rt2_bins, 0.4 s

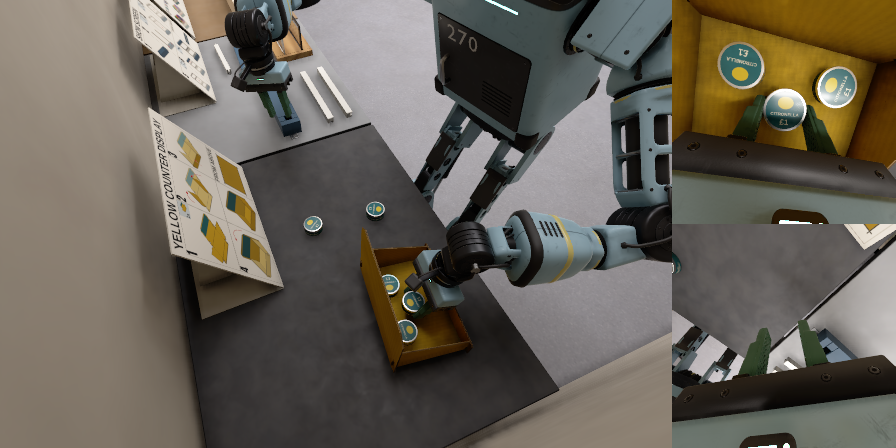R 504 -252 963, -11 14 -98, 63 -75 -18, 35. L 512 300 809, 32 -13 -94, -36 -93 1, 46. Base. Camera 800 474 1551, -30 -49 -82, -82 57 -4

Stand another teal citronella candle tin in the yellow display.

0 128 128 128 128 128 128 173 128 128 123 128 129 128 122 128 128 128
